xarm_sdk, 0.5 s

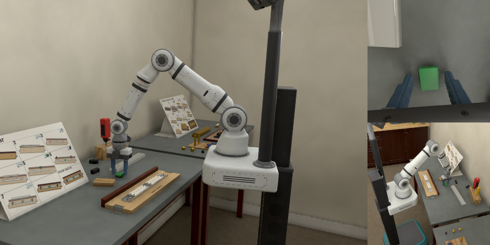R 583 35 25, -1 0 -100, -100 7 1, 50. Base. Camera 35 1494 587, 16 -97 -20, -98 -17 3
arm.set_servo_cartesian([582.9, 34.7, 25.5, 179.6, 0.0, -93.8])
arm.set_gripper_position(384)
base.move(0.0, 0.0, 0.0)

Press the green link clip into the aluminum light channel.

arm.set_servo_cartesian([582.7, 35.2, 24.2, 179.6, 0.1, -93.8])
arm.set_gripper_position(75)
base.move(0.2, 0.0, 0.0)
